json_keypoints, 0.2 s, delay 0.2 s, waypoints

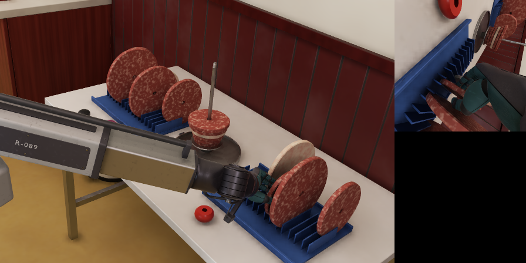R 567 -590 91, 55 -66 -51, 65 72 -24, 27, tips 15 26 122, 21 69 123, 4 68 123, -13 69 120, -27 71 108. Base. Camera -418 -869 886, 76 40 -52, 51 -86 7
{"arm": {"points": [501.2, -510.9, 152.5, 551.6, -607.5, 96.9, 582.2, -573.4, 85.4], "thumb": [15.0, 26.3, 122.1], "index": [21.0, 68.8, 123.1], "middle": [4.3, 68.4, 122.9], "ring": [-12.6, 69.0, 119.7], "little": [-27.5, 70.5, 107.6]}, "base": [0.0, 0.0, 0.000]}

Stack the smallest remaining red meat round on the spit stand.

{"arm": {"points": [502.0, -508.9, 152.5, 553.8, -603.8, 96.3, 581.5, -573.0, 86.0], "thumb": [15.0, 30.3, 122.1], "index": [21.0, 64.8, 123.1], "middle": [4.3, 64.4, 122.9], "ring": [-12.6, 65.0, 119.7], "little": [-27.5, 65.5, 107.6]}, "base": [0.0, 0.5, 0.000]}
